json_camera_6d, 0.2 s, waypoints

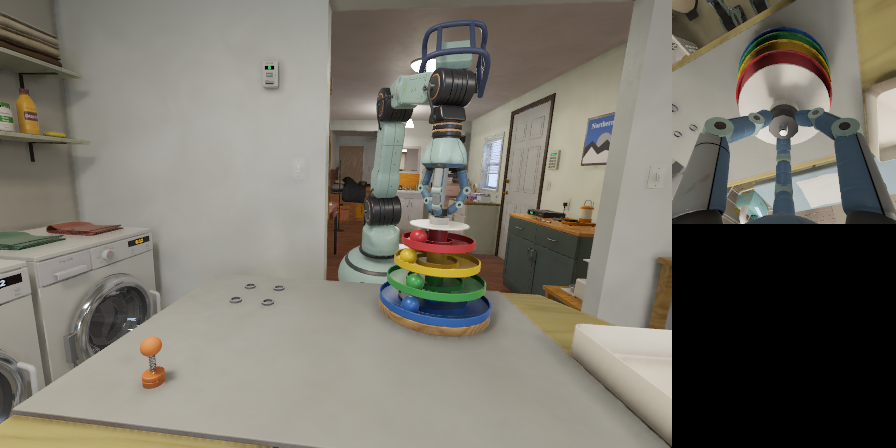R 230 -35 664, -3 99 16, 50 16 -85, 28, tips 0 -23 146, 19 11 145, -18 10 146. Base. Camera 321, 2 -99 -17
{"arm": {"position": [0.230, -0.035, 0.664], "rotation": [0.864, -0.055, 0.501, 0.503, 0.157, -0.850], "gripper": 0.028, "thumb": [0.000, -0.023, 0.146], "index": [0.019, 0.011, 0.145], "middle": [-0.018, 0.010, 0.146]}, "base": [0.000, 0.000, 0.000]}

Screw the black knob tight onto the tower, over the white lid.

{"arm": {"position": [0.233, -0.033, 0.665], "rotation": [0.998, 0.013, 0.058, 0.055, 0.166, -0.985], "gripper": 0.013, "thumb": [0.000, -0.004, 0.137], "index": [-0.001, -0.002, 0.133], "middle": [0.003, -0.003, 0.134]}, "base": [0.000, 0.000, 0.000]}
